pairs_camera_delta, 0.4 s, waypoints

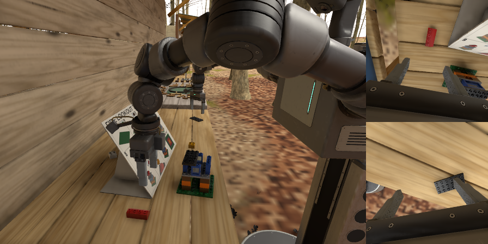R 95 -82 1343, -1 94 33, -55 -28 79, 110. L -94 136 545, -1 94 34, 18 -33 93, 73. Base. Camera 1237, 1 -94 -34

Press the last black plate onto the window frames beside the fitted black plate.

R: position x=+7 y=-4 z=+82 rotation rx=+0.6 ry=-6.1 rz=-2.1 grip=+1 | L: position x=+0 y=+0 z=+0 rotation rx=+0.1 ry=+0.0 rz=+0.0 | base forward=+0 left=+0 turn_left=+0.0
